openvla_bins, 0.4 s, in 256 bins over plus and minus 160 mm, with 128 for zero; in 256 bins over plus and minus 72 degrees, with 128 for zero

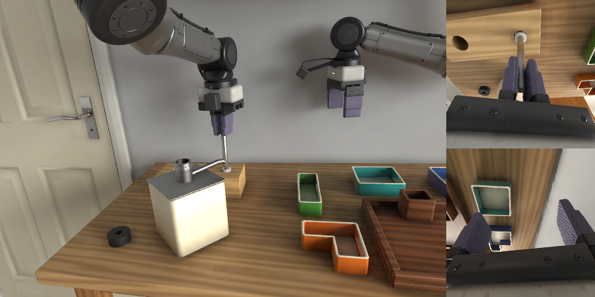R 300 -103 757, 8 94 33, -2 -33 94, 94. L 0 -47 733, 8 94 33, 87 10 -49, 11. Base. Camera 361, -8 -94 -33

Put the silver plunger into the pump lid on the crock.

128 128 128 128 128 128 255 127 115 124 128 128 128 0 128 128 128
